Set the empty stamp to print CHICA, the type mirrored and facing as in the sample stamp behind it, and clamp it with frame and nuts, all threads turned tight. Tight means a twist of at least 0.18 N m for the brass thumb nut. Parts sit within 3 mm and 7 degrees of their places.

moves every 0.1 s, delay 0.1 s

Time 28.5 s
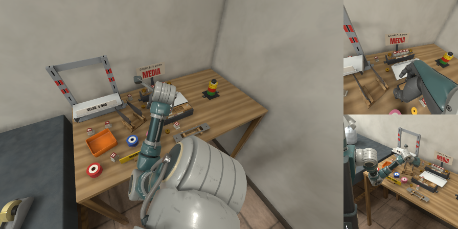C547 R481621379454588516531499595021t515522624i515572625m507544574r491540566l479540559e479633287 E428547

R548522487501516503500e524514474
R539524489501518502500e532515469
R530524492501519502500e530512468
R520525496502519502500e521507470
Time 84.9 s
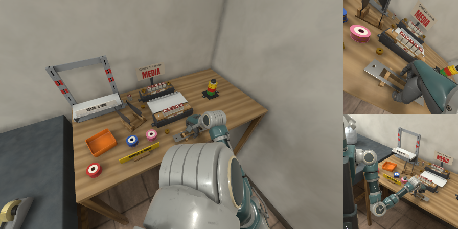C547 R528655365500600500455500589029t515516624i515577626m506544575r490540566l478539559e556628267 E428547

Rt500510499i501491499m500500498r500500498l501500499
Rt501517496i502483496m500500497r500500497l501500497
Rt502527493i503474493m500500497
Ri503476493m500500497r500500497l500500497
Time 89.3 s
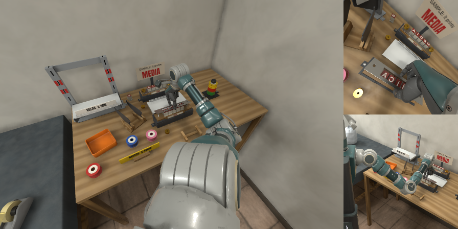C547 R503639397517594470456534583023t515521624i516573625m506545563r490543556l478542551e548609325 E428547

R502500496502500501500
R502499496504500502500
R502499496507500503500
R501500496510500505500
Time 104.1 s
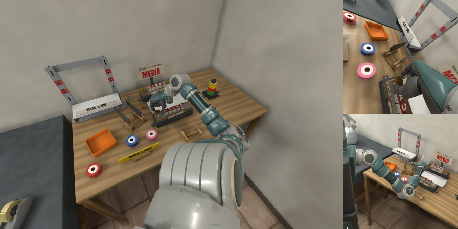C547 R484638385500600499403500526010t515532624i515569626m507544566r490542559l479541553e554611318 E428547

hold
R502500499
R503501500
R502502500
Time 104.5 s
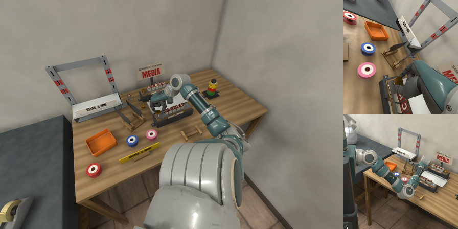C547 R485638386500600499403500526010t515532624i515569626m507544566r490542559l479541553e554611318 E428547

R500502499
R500502499
R500502499
R500503499
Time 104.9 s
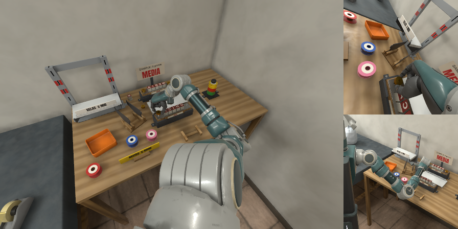C547 R485639386500600500403500526010t515532624i515569626m507544566r490542559l479541553e554611318 E428547

R500503498
R500502498
R500502499
R500503499
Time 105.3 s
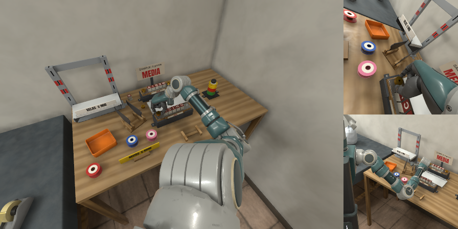C547 R485641386500600500403500526009t515532624i515569626m507544566r490542559l479541553e554612318 E428547

R500504499
R500503499
R500502498
R500501498
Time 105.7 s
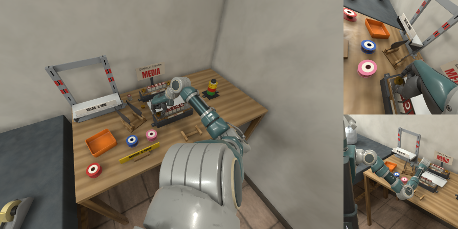C547 R485642385500600500403500526009t515532624i515570626m507544566r490542559l479541553e554612317 E428547

R500501499
R500501499t500506498i501493498
R500502498t500505499i501495499
R500503498i501494499
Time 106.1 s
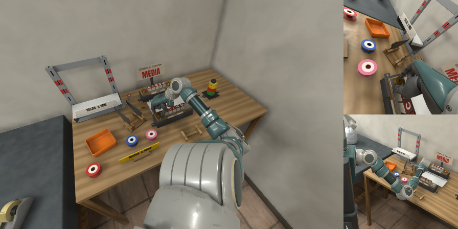C547 R485643386500600500403500526009t514533624i515569625m507544566r490542559l479541553e554612317 E428547

R500499499t501507498i501492498
Rm500500499r500501499l500501499
Rm500500498r500501498
Rl500501498
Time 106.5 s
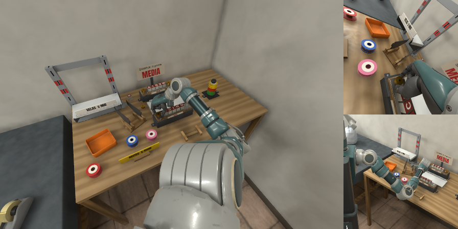C547 R485643386500600499403500526009t514533624i515569625m507544564r490542557l478542552e554612317 E428547

hold
hold
R499499498500507500500t501505499i501494499
R498499498500515500500l500499501
R498499498500518500500m500500501r500500501
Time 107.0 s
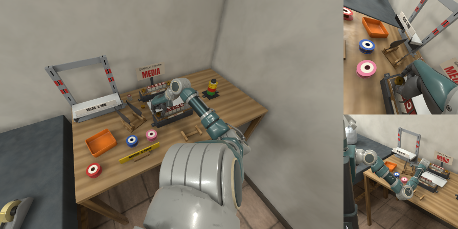C547 R485643385500600500407500536009t514532624i515568625m507544564r490542557l478542552e554614315 E428547

R498499498500519500500t502508498i501493499
R498499499501519500500t503510497i501492498m500501499r499500500
R497499499500521500500t503512497i501491498r499501499l500501499
R497500499500533499500t504513496i501490498r500501498
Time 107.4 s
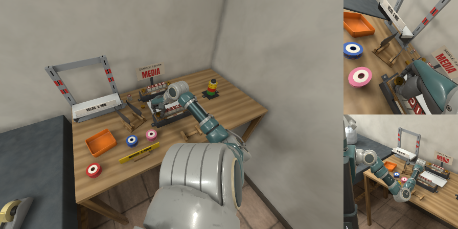C547 R484643386500600500421500561009t513532624i515567625m507545564r490543557l478541552e553617311 E428547

R498500498499547499500t504515496i501490498m500500499e478522486
R498500498500554500500t505516495i502489497
R498500499500556500500t504515495
R498500499500556499500t504514496
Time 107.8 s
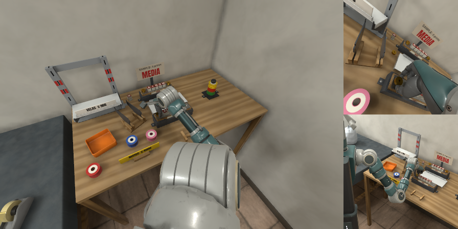C547 R484643385499600500493500600008t513533624i516567625m507545563r490543556l478542551e541627306 E428547

R498499499499552499500t503510497i501492498
R498499499500534499500t501504499i500497499
R499499500500514499500t501500500i500501500
Rt501499500i500501500
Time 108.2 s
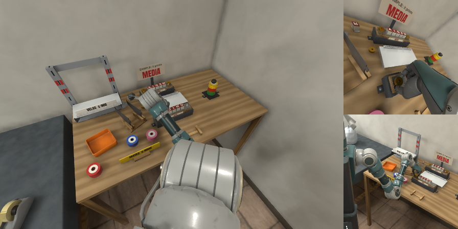C547 R484643385500600500533500594011t512531624i515568625m507545563r490543556l478542551e528631307 E428547

R500499500500496500500t501499500i500502500
R500499500500476500500i500502500
R500499500500456500500e542489498
R501499500501447500500t502501499i500499500
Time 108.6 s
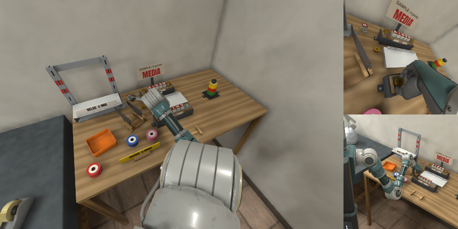C547 R484643385501600499501501600013t513529624i515570625m507545563r490543556l478542551e537628307 E428547

R501498500501444501500i500498500
R500499499501444501500i500497500
R500498500501444501500
R499499500501444501500
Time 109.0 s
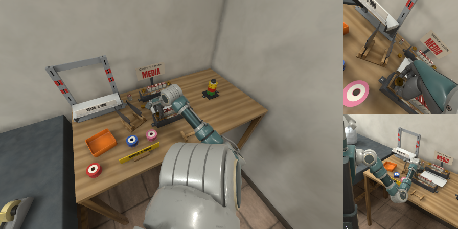C547 R484643385501600500428501569012t514529624i515568625m507545563r490543556l478542551e553618311 E428547

R499498500500448502500t501501500i500501500m500499511r500497510l501497508e506475527
R499498500500466502500i500498500
R499498499500486501500t501507499i501492499m500499506r500499506l501499505
Rt501513497i502487497m500500497r500501498l501501498
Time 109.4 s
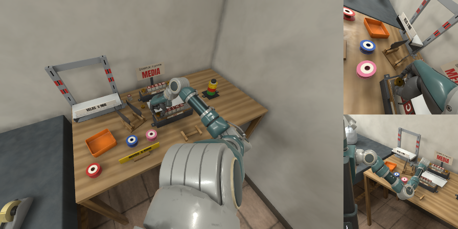C547 R483643385500600500403500524011t516529624i515566625m507543572r490541565l479539558e555611318 E428547

Rm500500497r500500497
R500499499500501500500t501514496i502487496m500500497r500500497
R500499499500505500500m500500497r500500497l500500498
R500500499500523500500l500500498
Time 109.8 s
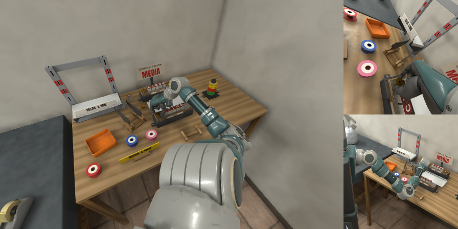C547 R484643385500600500404500527010t516530624i516566625m507544568r490541561l479540555e555611318 E428547

R500500498500543499500m500500497r500500497l500500498
R501500498500553499500e490524476
R500500499500556500500i501488497m500500497r500501497l500501498
R500500499500556500500
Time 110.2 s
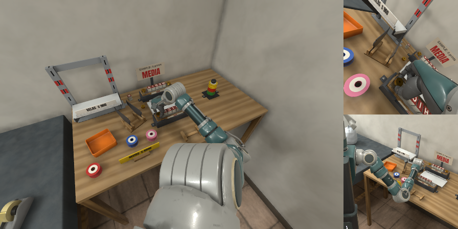C547 R484643386500600500445500583009t514530624i516565625m507544565r490541558l479540553e551620309 E428547

R500500499500556500500
R500500499499556499500t504514497m500501499r499501499l500501499
R500500498499552499500
R500499498500533499500
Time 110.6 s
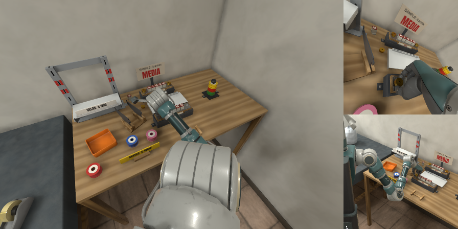C547 R484643385499600500521500598010t514530624i516565625m507544563r490542556l478542551e533629308 E428547

R500499498500513499500
Rt504511496i501490497r500501499
Rt503507498i500494499
Rt502505498i500495499m500500501r500500501
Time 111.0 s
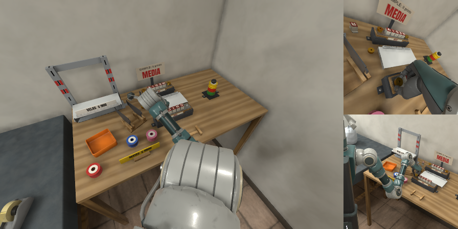C547 R484643385500600500532500595010t516530624i515566625m507545563r490543556l478542551e530630308 E428547

Rl501500501
Rt501503499i501497499l500500501
R500500500t500501500i500499500m500500499r500500499l500500499
Rt500499500i500501500m500500499l500500499
Rt500499500i500502500
R500500499500488500500t500499500
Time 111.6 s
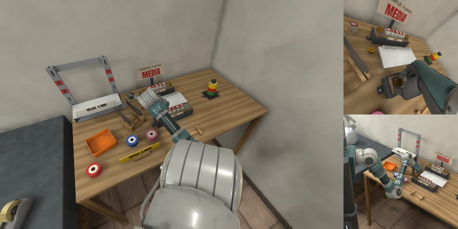C547 R484643385500600500532500595013t516528624i515567625m507545563r490542556l478542551e530629309 E428547

R500500499500466500500
R502499499500450500500e548485497
R502498499501445501500
R501498500501444501500t500499500i500499500m500500501r500500501l500500501
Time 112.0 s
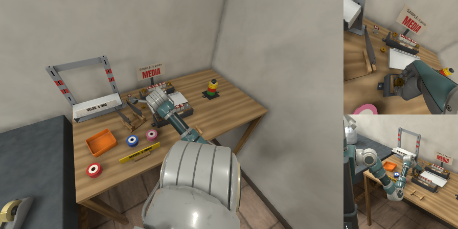C547 R484643385501600499480501598014t516527624i515568625m507545563r490542556l478542551e546624308 E428547

R500499500501444501500t500498500m500499506r500499504l501498503
R499499500501444502500t499498500m500499507r500499503l501498505
R499498499500444502500e511473526
R499498499500456501500t499505500i500501500m499500507r500499507l500499506
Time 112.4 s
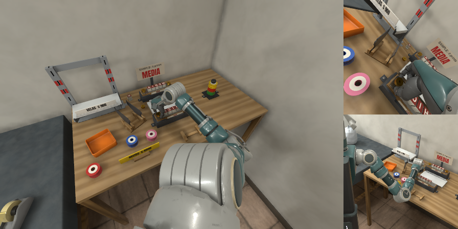C547 R484643385501600500415501552015t516526624i515568625m507543569r490541559l479540554e556612316 E428547

R499498500501478501500
hold
Rt500502499i500497499
Rt500506498i500492499m500500498r500500499l501500499
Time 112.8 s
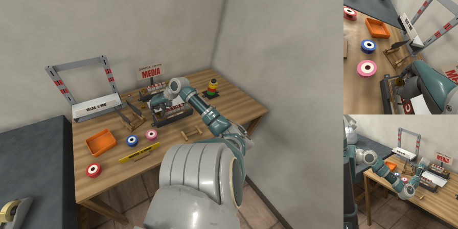C547 R484642386500600501403500525013t515528625i515569625m506543574r490540566l478539560e556609318 E428547

Rt501511497i501488498m500500497r500500497l501500497
R500500499499513500500t501509497i501491498m500500497
R500500499499534500500t500510498m500500497r500500497l501500497
R500500498500549500500t501510498m500500497r500500497l501501497e496520477
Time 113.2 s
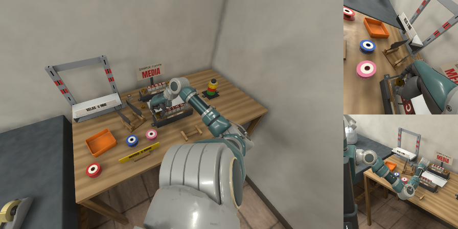C547 R484643385500600499408500538010t515530624i516566625m506543571r490540563l479539557e557612315 E428547

R500499498500555499500t502510498i501492498m500500497
R500500499500556500500t503511497i501490497m500500497r500500497l500500498
R500500499500556500500t503512497i501488497m500500497l500500498
R500500499499556499500t503513496i501487497m500500497r500501497l500500498
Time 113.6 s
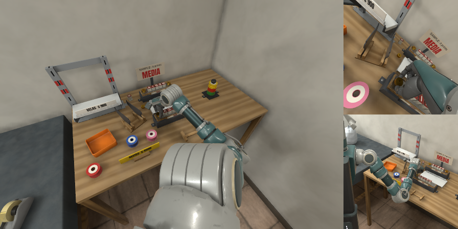C547 R484643385499600500472500596009t515531624i515566625m506543567r490540559l479540554e548623308 E428547

R499500499499556499500m500500497l500501498
R499499499500544499500t501507498i501494498m500500499r500500499l500500499
R500499498500523499500t500501500i500501500m500500502r500499501l500500501
Rt501499500i501502500m500500502
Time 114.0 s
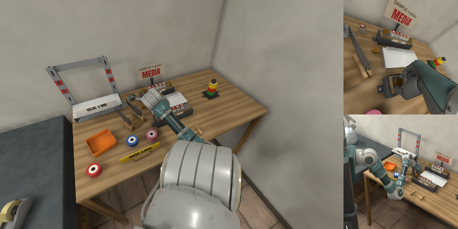C547 R484643385499600501531500595009t514530624i515566625m506543564r490541557l479540552e533628309 E428547

R501500499t501499500i500502500
R501500499500487499500r500500501
R500500500500465500500
R501499500500450500500i500499500
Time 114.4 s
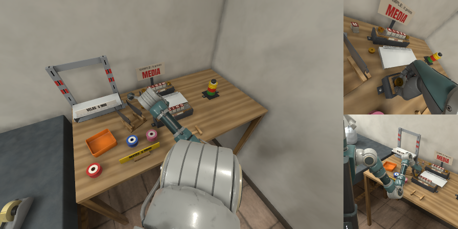C547 R484643385500600500511500599012t515528624i515568625m506543566r491540559l479540553e538627309 E428547

R502499499500445501500
R501499499501444501500
R500499500501444501500
R499498500501444501500
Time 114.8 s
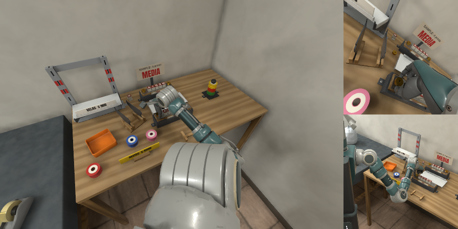C547 R484643385501600500443501582012t515528624i515568625m506543566r491540559l479540553e555616311 E428547

R499498499501444501500e511472526
R499498499501456502500t500504499i500496499m500500508r499500506l500499506
R500498500500477502500t501509498i501491498m500500505r499501504l500499504
Rt502514496i502487497m500501500r500502500l500501500
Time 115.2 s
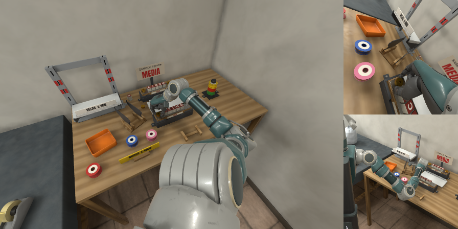C547 R483643385500600500404500527011t515529624i515567625m506543570r490540562l478539556e557608319 E428547

Rt501513496m500500497r500500497l501501497
Rt500513496m500500497r500500497
Rm500500497r500500497l501501498
R499499498500513499500m500500497l500501498
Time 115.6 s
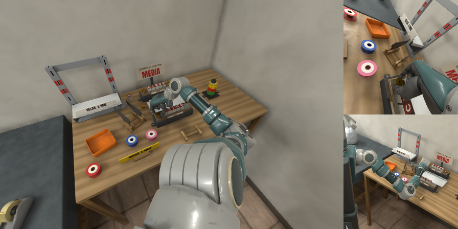C547 R484643386500600500403500525009t516530624i516566625m506543568r490541560l479540554e557608319 E428547

R500500498500535499500m500500497r500501497l500500498
R500500498500550500500m500501497l500500498e497520478
R500500499499554500500
R500500499499555500500t503512497r500501499l500501499
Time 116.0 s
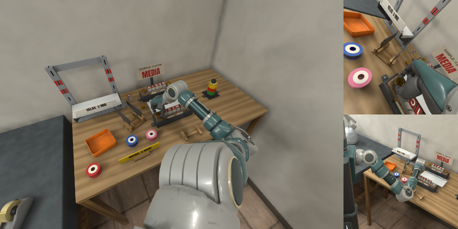C547 R484643385500600500436500577009t513531624i516565625m506544563r490542557l478541552e556615311 E428547

R500500499500556499500
R500500499500556499500
R499500498499556499500
R499499498499545499500t501506499i500494499
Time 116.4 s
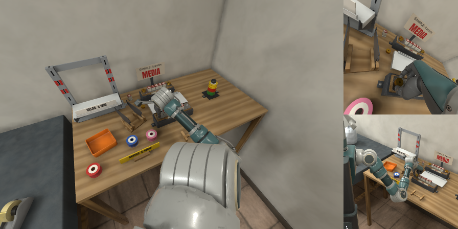C547 R484643385499600500503500600009t514530624i516565625m506544563r490542556l478542551e540625310 E428547

R500499498500523499500t499500500i500499500
R501500499t500499500i500501500
Rt501499500i501501500
R501500499499487500500i500501500
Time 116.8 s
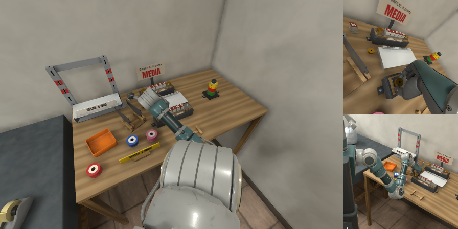C547 R484643385500600501533499594012t514528624i516567625m506544563r490542556l478542551e534627311 E428547

R500500499500465500500
R501500499500450500500
R502499499501445500500
R501498500501444501500
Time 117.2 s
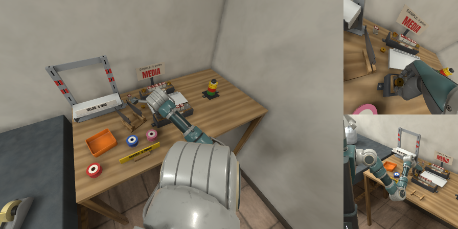C547 R484643385501600499481501598013t515528624i516568625m506544563r490542556l478542551e549621310 E428547

R500498500501444501500
R500498500501444501500
R499499500500444501500e509472525
R499498500500456502500t501505499i500495499m500499511r500498509l501498508
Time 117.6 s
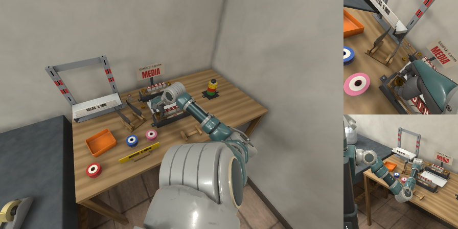C547 R484643386501600500415501553013t515528624i516568625m506544563r490542556l478542551e559608317 E428547

R499498499500477502500t501510498i500490498m500499508r500498507l501498506
Rt501514496i501487496m500500502r500500502l500499502
Rm500500497r500500497l500500498
R500499499500501500500t501514496i502487496m500500497r500500497
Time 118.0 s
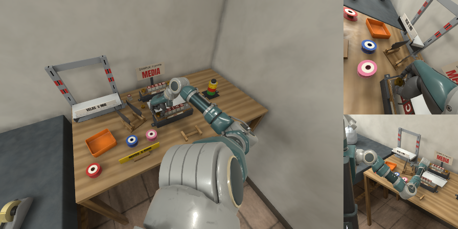C547 R484643385500600500403500524009t515530624i515565625m506543569r490541562l479540556e558606320 E428547

Ri502488497m500500497r500500497l501501498
R500499499500512500500m500500497l501501498
R500499499500533499500m500500497r500501497l500501498
R500499498500548499500
